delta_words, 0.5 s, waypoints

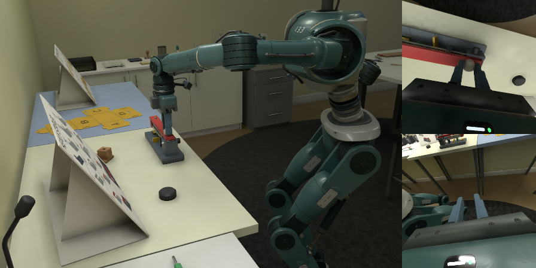R 407 399 1677, -74 47 -49, -55 0 84, 25. L -126 423 1111, 0 100 -1, 35 -1 -94, 25. Base. Camera 524, -1 37 93, 100 4 0

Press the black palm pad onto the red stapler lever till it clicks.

R right 0 tipaway 0 L up 2 ccw 1 open 11 B500500500
